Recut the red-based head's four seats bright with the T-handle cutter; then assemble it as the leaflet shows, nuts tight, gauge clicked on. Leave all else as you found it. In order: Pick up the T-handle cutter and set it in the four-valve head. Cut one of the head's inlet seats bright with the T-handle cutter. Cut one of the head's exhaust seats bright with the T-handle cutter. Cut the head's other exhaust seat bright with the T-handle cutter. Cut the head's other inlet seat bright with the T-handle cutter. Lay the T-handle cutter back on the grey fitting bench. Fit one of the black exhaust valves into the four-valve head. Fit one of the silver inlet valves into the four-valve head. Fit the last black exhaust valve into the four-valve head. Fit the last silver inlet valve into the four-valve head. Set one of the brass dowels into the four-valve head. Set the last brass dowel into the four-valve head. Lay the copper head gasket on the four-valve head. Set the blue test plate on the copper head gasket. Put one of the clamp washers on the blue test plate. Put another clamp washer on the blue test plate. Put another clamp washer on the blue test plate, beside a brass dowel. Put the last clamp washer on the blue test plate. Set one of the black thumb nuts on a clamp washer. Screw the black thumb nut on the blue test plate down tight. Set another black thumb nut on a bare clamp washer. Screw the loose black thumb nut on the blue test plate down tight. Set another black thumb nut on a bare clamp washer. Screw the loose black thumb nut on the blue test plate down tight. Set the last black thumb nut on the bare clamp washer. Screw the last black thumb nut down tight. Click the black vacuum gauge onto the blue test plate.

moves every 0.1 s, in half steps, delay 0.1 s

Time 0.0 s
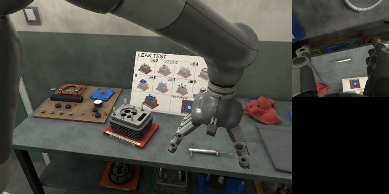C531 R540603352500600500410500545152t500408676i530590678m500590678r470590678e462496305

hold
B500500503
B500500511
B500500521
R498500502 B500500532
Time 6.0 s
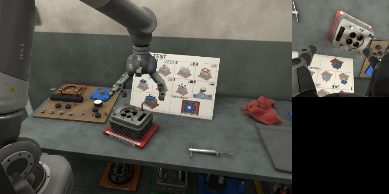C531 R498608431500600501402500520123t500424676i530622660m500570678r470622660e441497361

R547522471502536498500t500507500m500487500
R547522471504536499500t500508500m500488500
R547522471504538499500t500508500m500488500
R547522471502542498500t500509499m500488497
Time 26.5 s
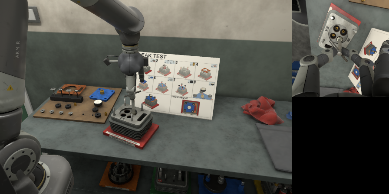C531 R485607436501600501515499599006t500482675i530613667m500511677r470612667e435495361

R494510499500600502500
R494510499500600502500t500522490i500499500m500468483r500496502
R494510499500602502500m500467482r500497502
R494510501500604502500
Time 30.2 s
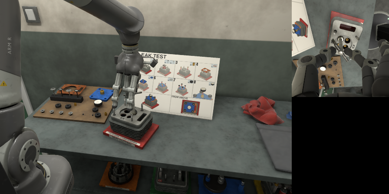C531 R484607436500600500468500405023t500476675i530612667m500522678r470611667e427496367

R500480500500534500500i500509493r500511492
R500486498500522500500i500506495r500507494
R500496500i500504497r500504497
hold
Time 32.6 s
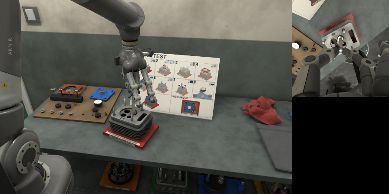C531 R485604435500600499566500425005t500485674i530601673m500514677r470607670e429495364

R500500502502400500500i500494503r500495503
R498500502500400500500t500533480r500494504
R497498504500400500500
R499498504500400500500
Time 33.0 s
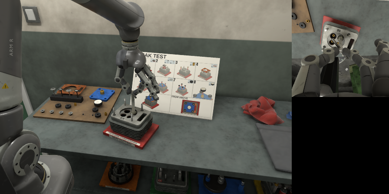C531 R485604435501600500600499493005t500485674i530595676m500514677r470603673e431495363

R498498502500400502500r500501499
R497498504500400502500
R497500504500400502500
R497498504500400500500r500498501
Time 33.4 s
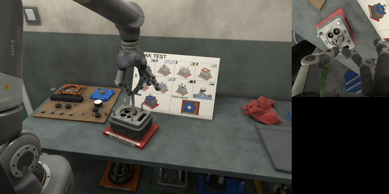C531 R485604435500600500577500564005t500485674i530595677m500514677r470602673e432495362

R495498503500400500500
R495498503500400502500
R495500503500400502500
R495500503500400500500
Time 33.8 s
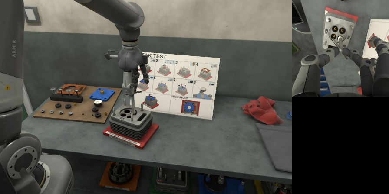C531 R485604435500600500520500598005t500485674i530595677m500514677r470601674e433495361

R496498501500400500500
R496500501498400500500
R496498501498400500500
R496500501500400500500
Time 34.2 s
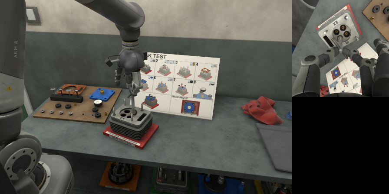C531 R485604436501600500439500579005t500485674i530595677m500514677r470600674e434495360

R496500501500400502500
R496502499498402500500
R496502499498434500500
R496500499500476500500
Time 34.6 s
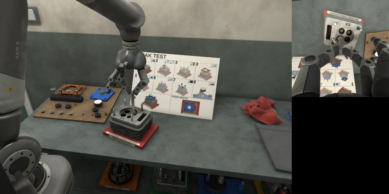C531 R485604436500600500402500518005t500485674i530595677m500514677r470600674e436495360

R498502500500496500500
hold
hold
R496508497
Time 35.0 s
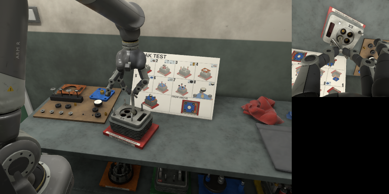C531 R485604436500600500401500513005t500485674i530595677m500514677r470600674e436495360

R496518499500506500500
R498524500500536500500
R498528500498574500500
R496530499498594502500
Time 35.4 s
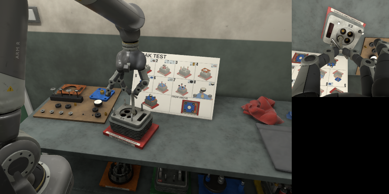C531 R485605436500600501405500530005t500485674i530595677m500514676r470600674e436495360

R496528499498600502500
R496528499498600502500
R496528499498600502500
R496528499498602502500
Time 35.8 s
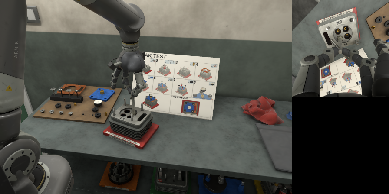C531 R485605436500600501449499586005t500484674i530595677m500513675r470600674e434495361

R496528501498602502500
R494526501498600502500
R494526501498600502500
R494526501500604502500
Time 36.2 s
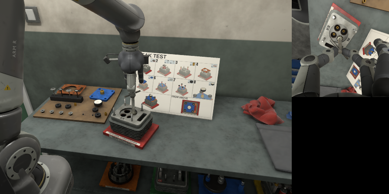C531 R485605435501600501520499598005t500484674i530595677m500512675r470600674e433495362

R494526501500606502500e502504511
R496526501498604502500
R495526503497604504500
R493526503499606504500
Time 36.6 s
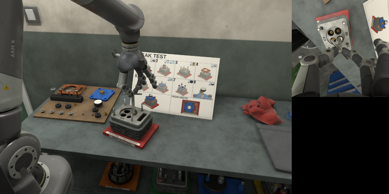C531 R485605435501600501583499556005t500484674i530595677m500513675r470600674e432495363

R495526503500606502500
R495526503498606502500
R495526503498604502500
R495526503500604502500
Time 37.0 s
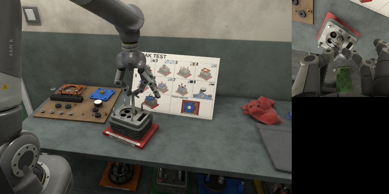C531 R485605435501600500598499482005t500484674i530595677m500513675r470600674e430495364

R497526504500604502500
R497526504499606504500
R497526504500606502500
R497526504500604502500
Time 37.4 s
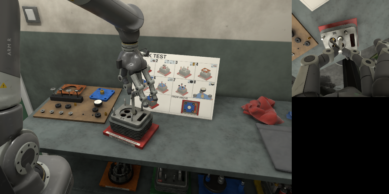C531 R485605435501600500558500418005t500484674i530595677m500513675r470600674e428496365

R497526504500604502500
R497526504500606502500
R498526502500596502500
R500526502500558502500
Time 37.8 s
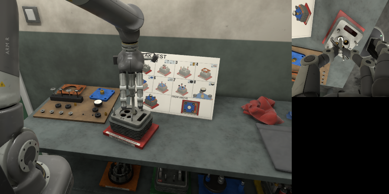C531 R485605435500600500485500401005t500484674i530595677m500513675r470600674e426496367

hold
hold
R498524502
R498508502
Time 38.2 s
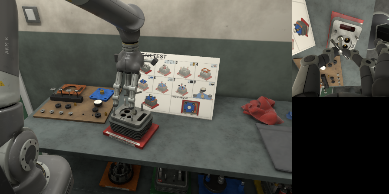C531 R485605435500600500470500405005t500484674i530595677m500513675r470600674e426496367

R498492502500496500500
R500492502500460500500
R500494502500422500500
R500496502502404498500
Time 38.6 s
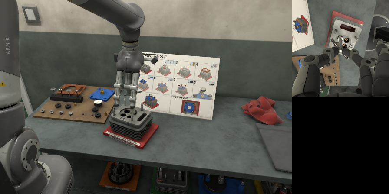C531 R485604435500600499491499400005t500484674i530595677m500513676r470600674e427496366

R500498502502398500500
R500498502500398500500
R497500504500400500500
R497500504502400500500
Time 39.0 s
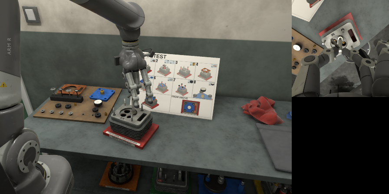C531 R485604435500600499555499416005t500484674i530595677m500513676r470600674e428496365

R500498502502398500500
R498498502500398500500
R497500504500400500500
R497500504502402502500
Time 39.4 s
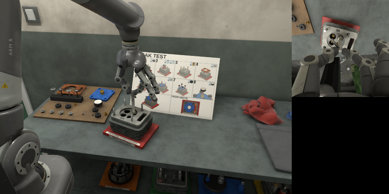C531 R485604435501600499598499479005t500484674i530595677m500513676r470600674e429495363

R495500503500404502500
R495498503500404500500
R497500504500404500500
R496500501500404502500
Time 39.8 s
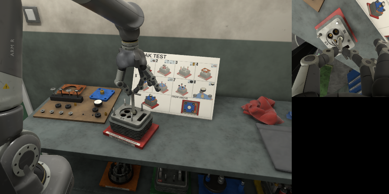C531 R485604435501600500586499551005t500484674i530595677m500513676r470600674e431495362

R495498503500404502500
R495498503500404502500
R496500501500402502500
R494500501500402500500
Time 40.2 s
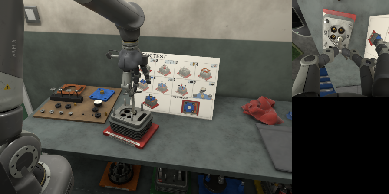C531 R485604435500600500520500598005t500484674i530595677m500513676r470600674e433495361

R496498501500404500500
R496498501498404500500
R496500501498404500500
R496500501500404500500
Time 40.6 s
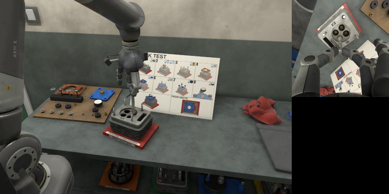C531 R485604436500600500457500590005t500484674i530595677m500512676r470600674e434495361

R498500500500404500500
R496500499498404500500
R498502500498410500500
R498512500498444500500
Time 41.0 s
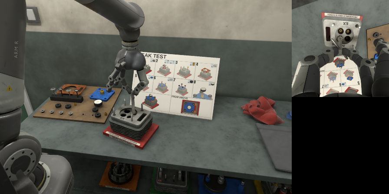C531 R485604436500600500404500529005t500484674i530595677m500512676r470600674e435495360

R498520500500488500500
R498522500500540500500
R498526500500580502500
R498526500498596502500
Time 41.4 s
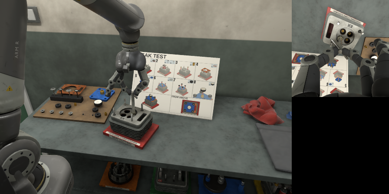C531 R485605436500600501406500533005t500484674i530595677m500512675r470600674e435495360

R498526500498600502500
R496526499498602502500
R496526499498602502500
R496526501498600502500
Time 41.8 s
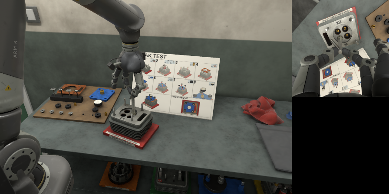C531 R485605436501600501452499588005t500484674i530595677m500513675r470600674e434495361

R496526501498600502500
R496526501500602502500
R496526501500602502500
R494526501498604502500
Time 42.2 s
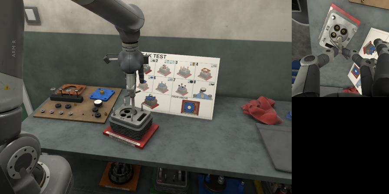C531 R485605435501600501524499597005t500484674i530595677m500512675r470600674e432495362

R494526501497606504500
R496526501499606504500
R495526503500604502500
R493526503498604502500
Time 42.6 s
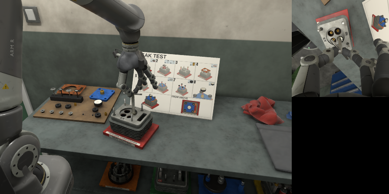C531 R485605435501600501585499552005t500484674i530595677m500513675r470600674e431495363

R495526503498604502500
R495526503500606502500
R495526503500606502500
R495526503500604502500
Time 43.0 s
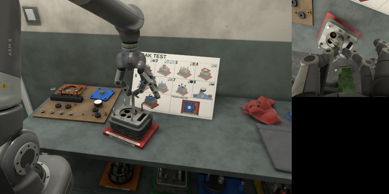C531 R485605435501600501598499478005t500484674i530595677m500513675r470600674e429495365

R497526504500604502500
R497526504500606502500
R497526504499606504500
R497526504500606502500
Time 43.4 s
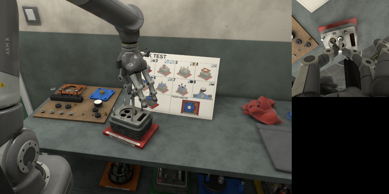C531 R485605435501600500555500416005t500485674i530595677m500513675r470600674e427496367

R497526504500606502500
R497526504500604502500
R497526504500588502500e495506513
R498526502500550500500
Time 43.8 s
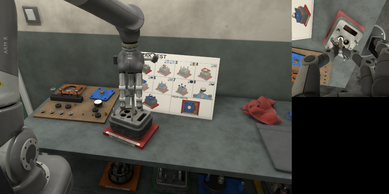C531 R485605435500600500490500400005t500485674i530595677m500513675r470600674e425496368

hold
hold
R498508502
R498492502498496502500
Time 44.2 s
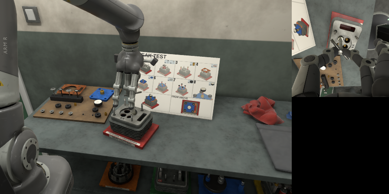C531 R485605435500600500470500405005t500484674i530595677m500513675r470600674e424496368

R500492502500460500500
R500494502502420498500t500533481m500454469r500498501
R500494500502402500500t500534480m500452467
R500496502500400500500t500535480m500451466
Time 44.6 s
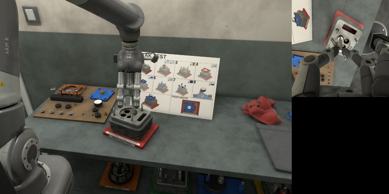C531 R484604435500600500510500401005t500484674i530595677m500513676r470600675e426496366

R500498502500400500500
R498496502502400500500
R498498502502398500500
R498498502502398500500
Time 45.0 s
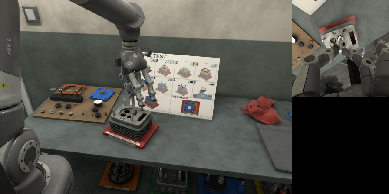C531 R485604435500600499570499428005t500484674i530595677m500513676r470599675e428496365

R498498502500400500500
R498498502500400500500
R498498502500398502500
R498498502500400502500
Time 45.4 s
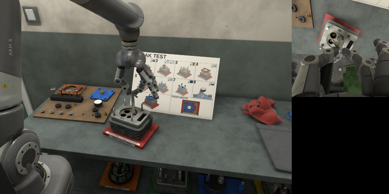C531 R485604435501600499600499498005t500484674i530595677m500513676r470599675e429495364

R496498501502402500500
R496498501502404500500
R498498502500404502500
R496498501498402502500
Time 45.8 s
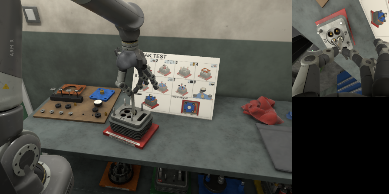C531 R485604435501600500568499573005t500484674i530595677m500513676r470599675e431495362

R496498501500402500500
R496498501500404500500
R496498501500404500500
R498498502500404502500
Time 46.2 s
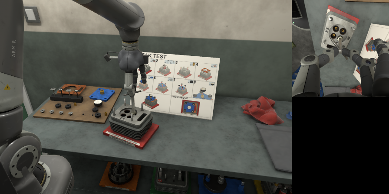C531 R485604435501600500509500600005t500484675i530595677m500513676r470599675e432495362

R498498500498404502500
R496498499498402500500
R496498499500404500500
R498498500500404500500
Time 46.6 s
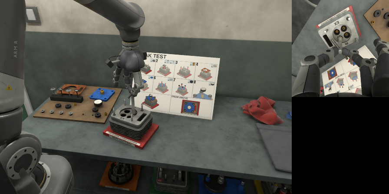C531 R485604436500600500432500574005t500484675i530595677m500513676r470599675e434495361

R498500500500402500500
R498502500500414500500
R498512500500450500500
R498520500498492500500
